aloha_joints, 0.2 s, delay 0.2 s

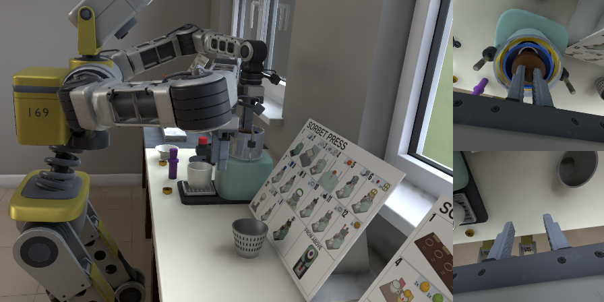R joints 105 51 -93 126 -77 92 -110, 339 -169 182, 0 0 -100, 9 -100 0, 46. L joints 114 19 -103 85 112 -87 67, 464 53 217, 0 1 -100, 6 -100 0, 13. Torso joints 389. Base. Camera 142 -1063 497, 22 93 -30, 97 -21 8
[1.981, 0.329, -1.803, 1.485, 1.959, -1.521, 1.163, 0.12, 1.840, 0.891, -1.615, 2.198, -1.335, 1.609, -1.921, 0.42, 0.389, 0.000, 0.000, 0.000]

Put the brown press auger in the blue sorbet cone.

[1.957, 0.333, -1.813, 1.501, 1.937, -1.497, 1.172, 0.06, 1.840, 0.891, -1.615, 2.198, -1.336, 1.609, -1.921, 0.42, 0.389, 0.000, 0.000, 0.000]
